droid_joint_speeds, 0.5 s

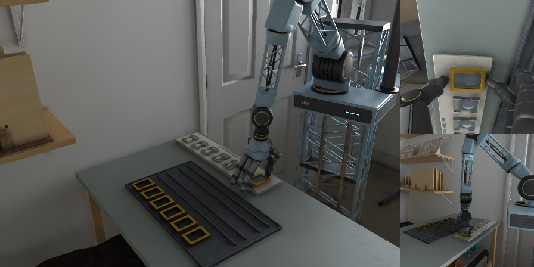R joints 2 40 -10 136 50 7 -45, 484 -90 43, 0 -2 -100, 97 -25 1, 84, tips 0 -55 176, 30 107 170, 0 53 178, -30 107 170. Torso joints 576. Base. Camera 1634 594 882, -68 -59 -43, -64 77 -3

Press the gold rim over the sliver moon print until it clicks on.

[-0.07, -0.04, -0.08, 0.01, -0.03, 0.06, 0.03, 0.44, 0.000, 0.000, 0.000, 0.000, 0.022, -0.016, 0.000, 0.000, 0.000, 0.000, 0.023, -0.018, 0.000, 0.000, 0.000, 0.000]
